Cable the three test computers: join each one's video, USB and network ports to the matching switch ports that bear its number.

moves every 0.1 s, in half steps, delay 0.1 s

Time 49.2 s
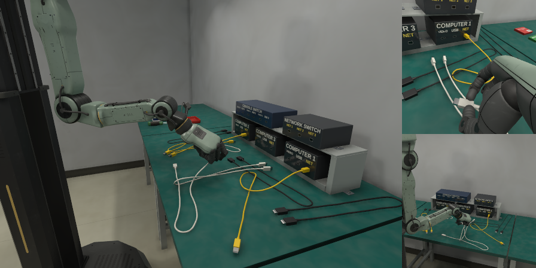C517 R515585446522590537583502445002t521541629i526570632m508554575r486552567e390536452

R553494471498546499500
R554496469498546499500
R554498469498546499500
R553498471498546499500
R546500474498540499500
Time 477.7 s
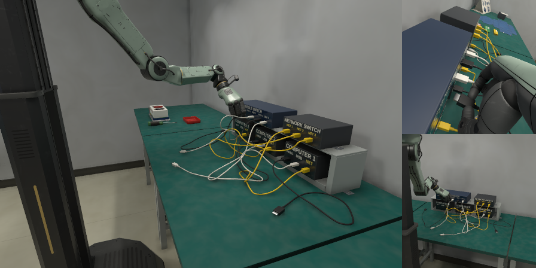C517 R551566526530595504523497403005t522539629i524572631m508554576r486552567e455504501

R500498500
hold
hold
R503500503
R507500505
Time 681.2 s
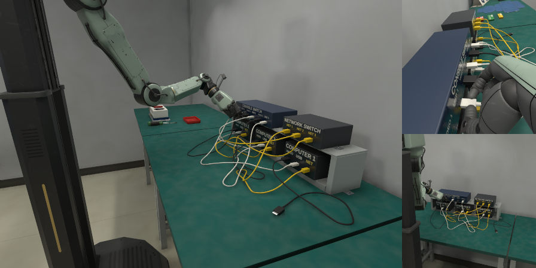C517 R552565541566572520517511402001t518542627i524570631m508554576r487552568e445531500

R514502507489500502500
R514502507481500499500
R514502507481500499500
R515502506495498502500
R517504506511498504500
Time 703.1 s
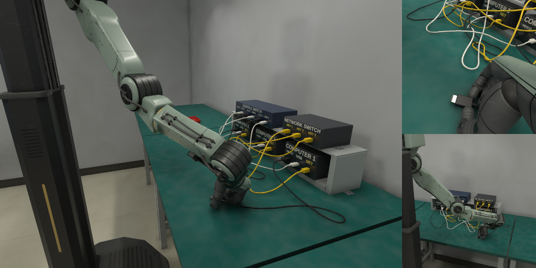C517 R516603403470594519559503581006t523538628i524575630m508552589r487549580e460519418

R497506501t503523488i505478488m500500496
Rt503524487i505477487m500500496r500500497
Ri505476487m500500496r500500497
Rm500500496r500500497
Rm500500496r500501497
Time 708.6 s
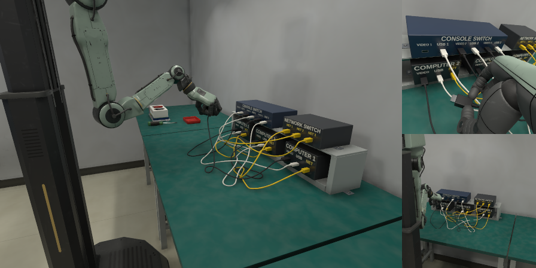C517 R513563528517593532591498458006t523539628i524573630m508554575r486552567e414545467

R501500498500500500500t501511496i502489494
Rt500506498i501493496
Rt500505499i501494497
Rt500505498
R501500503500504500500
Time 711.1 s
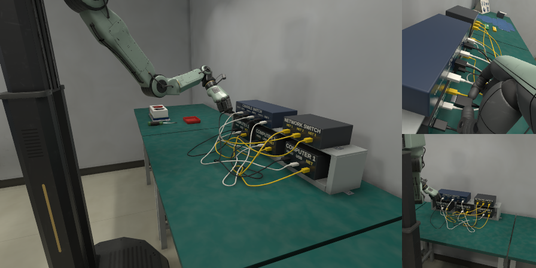C517 R538565549535593505523496403006t523539629i524573630m508554575r486552567e451523511

R509496505501504498500
R512496507501506498500
R514498507500506500500
R512498507500504500500
R509498503500504500500
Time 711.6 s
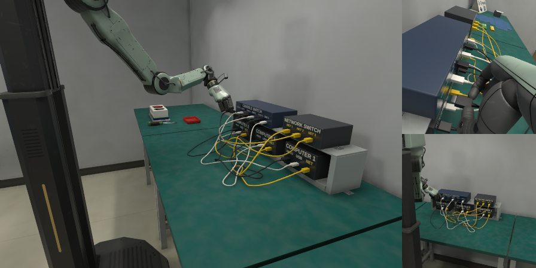C517 R541565550536593503519496402006t523539629i524573630m508554575r486552567e454520513

R506498502
R502498501
hold
hold
R504498501
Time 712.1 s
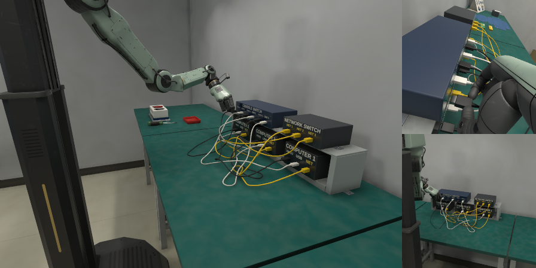C517 R542564551536593503517496402006t523539629i524573630m508554575r486552567e455518515

R506498502
R508498503
R509500503
R509500503
R508500503
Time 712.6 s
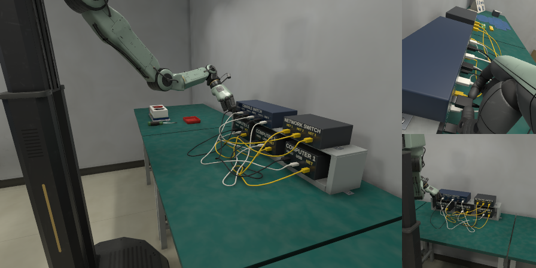C517 R544564551536593503517496402006t522539628i524573630m508554575r486552567e456517516

Rt502506498i502492496
Rt502507498i502491496
Rt502509497i502490495
Rt502510496i501489494
Rt503511496i502488494
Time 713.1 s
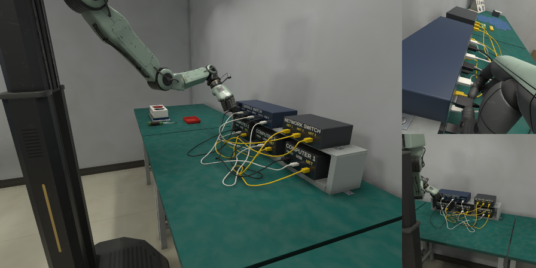C517 R544564551536593503517496402006t522539628i524573630m508554575r486552567e457516516

Rt504517492i504482490m500499501r501499501
R504500501t504525487i505476484
R506500502i503475483
Rt504525486i500475483
R506502502r500500499
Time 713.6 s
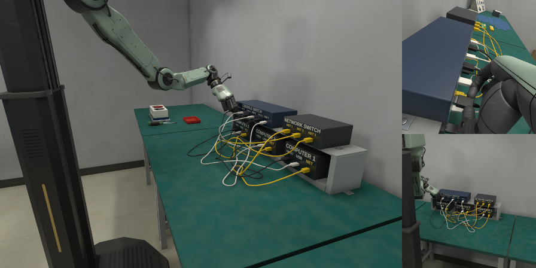C517 R545564552536593503517496402005t521540629i525573630m508553576r487551568e457516516

R506500502502500501500t506526486m500501500
R506500502
R508502503502502501500
hold
R508500503
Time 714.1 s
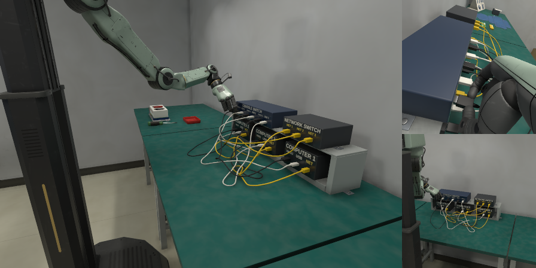C517 R545564552536593504516498401005t521540629i525573631m508554576r487551567e457516516

hold
hold
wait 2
R508500503
R509500503
R511502504
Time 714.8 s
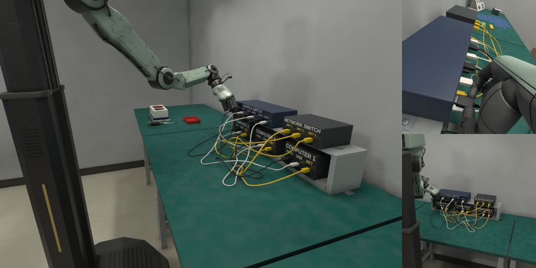C517 R545564552536593504516498401005t521540629i525573631m508554576r487551567e458515516

R513502505
R515500506t508526486i505474483
R517500506
R517500506
R516502504502500501500
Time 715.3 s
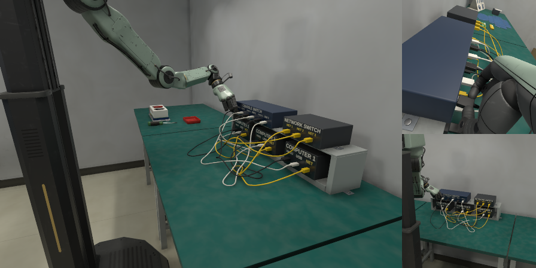C517 R547564552536593504516498401005t523540629i524573631m508554576r487551567e459514517

R513500505
R513502505
hold
hold
R508500503500498500500t503514494i503486493
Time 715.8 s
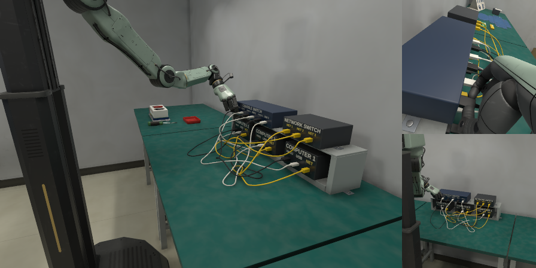C517 R547564552536593504516498401005t522540629i524573631m508554576r487551567e459514517

R502500501t500499500i500499500
R498500499i500501500
R499500497499498502500t500499500
Rt501499500i500501500
R499502497500500500500i500501500
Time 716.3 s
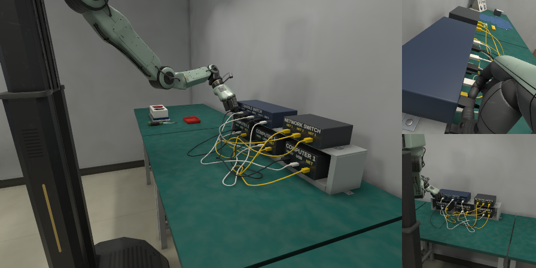C517 R547564552536593504518497402007t522538629i524574631m508554576r487551567e458515516

Rt500496500i499504500
Ri499505500
Rt500498500i499505500
hold
Rt500501500i499504501
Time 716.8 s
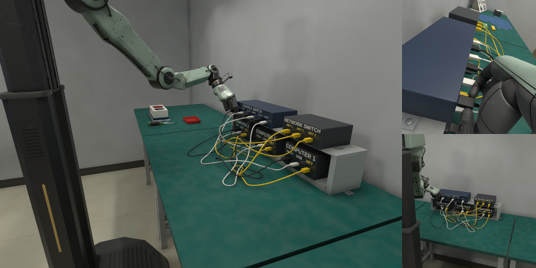C517 R547564552536593504518497402012t522534629i523578630m508554576r487551567e458515516

hold
hold
R498492499
R492482497
R488472498i500499500m500499504r500499504
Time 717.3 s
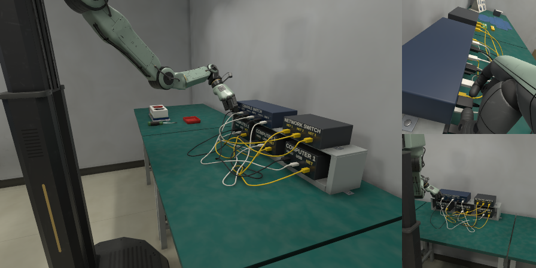C517 R546563552536593504518497402013t522535629i523581631m508554576r487551567e458515516

R481464495i500498499m500500507r500499506
R465460491i501497499m500500507r500499506
R452462487m500500507r500499507
R466476489i500499500m500499506r500499506
Rm500499505r500499505
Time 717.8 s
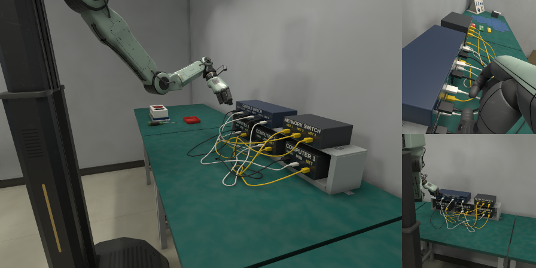C517 R537553550536593505518498402011t522535629i524578630m508554586r487549576e453520514

hold
hold
Rt500499500
hold
R497498501
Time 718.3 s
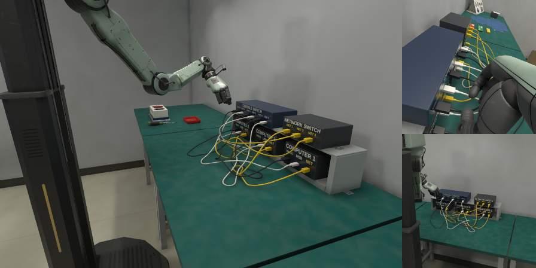C517 R537553549536593504518497402011t522535629i523578631m508553589r487549580e452521513

hold
hold
hold
R484494496501492498500t500497500i500503500
R465488491502486494500t500493500i499507500
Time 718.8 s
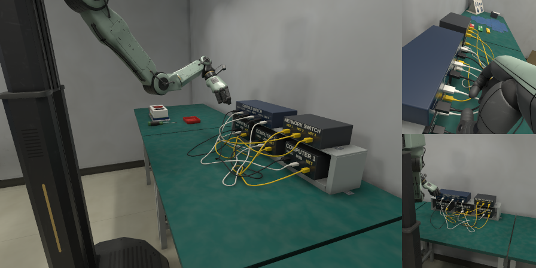C517 R537553550536593504519497402012t522535629i523578631m508553589r487549580e452521513

R447486487503480492500t500490500i499510500
R437482485503476491500t499490501i498510501
R426486486503474491500i499506501
R413492487503474491500
R405498486505478491500
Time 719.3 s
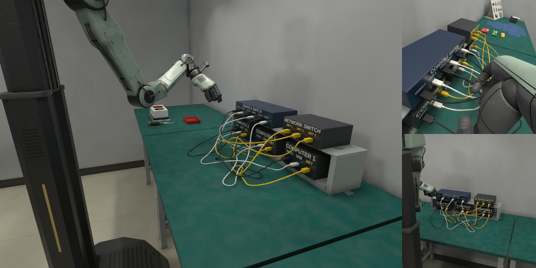C517 R520548547541590516539498408031t521522630i522591632m508553589r487549580e437533502

R402506488505482491500
R409516492505490493500
R427526497503496497500
R449530500503500499500
R465528502
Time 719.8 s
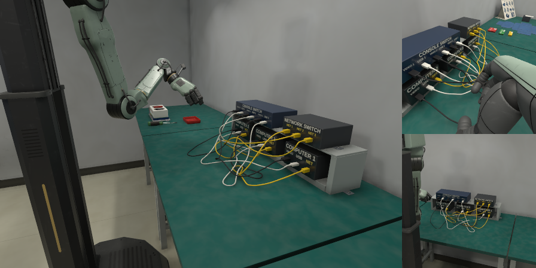C517 R496552545545586525550499413031t521522630i521591632m508553589r487549580e420542486

R478518503502502501500
hold
R498502499
hold
hold
